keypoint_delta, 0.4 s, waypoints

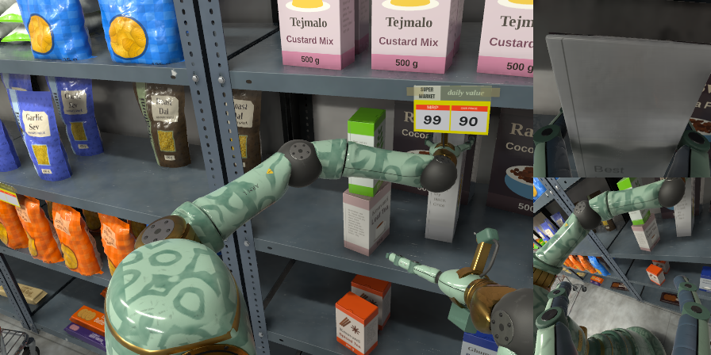R 160 393 440, -21 35 91, 92 37 7, 83, tips 0 -50 96, 0 49 97. L 338 450 888, 43 5 90, 90 0 -43, 64, tips 0 43 98, 0 -32 97. Camera 697, -5 49 87, 99 10 0

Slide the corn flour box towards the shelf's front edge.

R500500500500500500500500500 L500500500479500510523500489t500470498i500543481
